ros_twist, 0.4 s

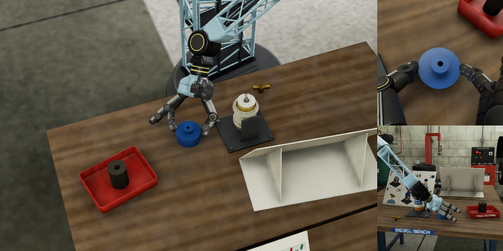R 564 -533 38, 49 -52 -69, -70 -71 4, 73, tips 0 -51 175, 30 116 165, 0 46 177, -30 116 164. Camera 1599 -1082 1571, -54 29 -79, 50 86 -3

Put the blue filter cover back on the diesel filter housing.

twist: {linear: {x: 0.001, y: 0.002, z: 0.038}, angular: {x: 0.00, y: 0.00, z: 0.02}}
gripper: {position: 0.058}
thumb: {thumb_x: 0.000, thumb_y: 0.003, thumb_z: -0.001}
index: {index_x: 0.000, index_y: -0.022, index_z: 0.014}
middle: {middle_x: 0.000, middle_y: -0.003, middle_z: -0.002}
ring: {ring_x: 0.000, ring_y: -0.023, ring_z: 0.015}
